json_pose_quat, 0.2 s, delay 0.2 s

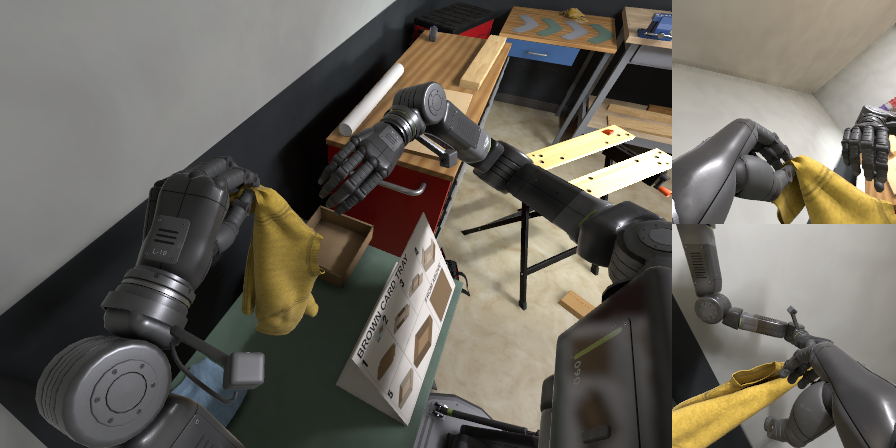R 472 -91 1324, 48 62 -62, -28 78 56, 51, tips 15 14 124, 21 80 125, 4 80 125, -13 80 121, -27 83 109. L 535 35 1422, 20 -84 -50, -13 49 -86, 0, tips 17 -47 121, 22 -61 126, 4 -58 125, -12 -54 122, -27 -56 109. Base. Camera 308 229 1689, 31 -57 -76, -89 -46 -2
{"right": {"position": [0.472, -0.091, 1.324], "rotation": [0.284, -0.053, 0.899, 0.330], "gripper": 0.051, "thumb": [0.015, 0.014, 0.124], "index": [0.021, 0.080, 0.125], "middle": [0.004, 0.080, 0.125], "ring": [-0.013, 0.080, 0.121], "little": [-0.027, 0.083, 0.109]}, "left": {"position": [0.535, 0.035, 1.422], "rotation": [0.055, -0.105, 0.861, -0.495], "gripper": 0.000, "thumb": [0.017, -0.047, 0.121], "index": [0.022, -0.061, 0.126], "middle": [0.004, -0.058, 0.125], "ring": [-0.012, -0.054, 0.122], "little": [-0.027, -0.056, 0.109]}, "base": [0.000, 0.000, 0.000]}

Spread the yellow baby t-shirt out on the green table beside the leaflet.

{"right": {"position": [0.464, -0.079, 1.346], "rotation": [0.374, -0.146, 0.863, 0.307], "index": [0.021, 0.079, 0.125], "middle": [0.004, 0.079, 0.125], "little": [-0.028, 0.082, 0.109]}, "left": {"thumb": [0.018, -0.064, 0.112], "index": [0.020, -0.046, 0.120], "middle": [0.004, -0.051, 0.122]}}
